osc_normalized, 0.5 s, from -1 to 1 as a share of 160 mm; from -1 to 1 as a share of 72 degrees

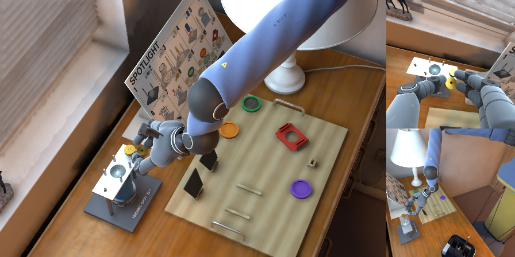R 865 -311 967, 66 -13 -74, 3 -98 20, 19, tips 0 -21 176, 15 17 177, -15 23 178. Base. Camera 406 408 2222, 24 -53 -81, -92 -39 -1

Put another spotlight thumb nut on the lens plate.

[0.345, 0.539, -0.012, -0.024, -0.069, 0.176, 0.95, 0.000, 0.007, 0.000, 0.000, 0.000, 0.000, 0.000, -0.006, -0.003, 0.000, 0.000, 0.000]
